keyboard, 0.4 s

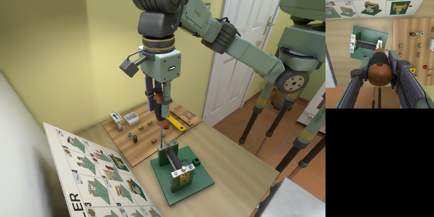R -9 248 322, 0 100 0, -59 0 80, 31. Base. Camera 532, -1 62 78, 100 1 0

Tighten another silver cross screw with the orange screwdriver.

> f1 q44 x31
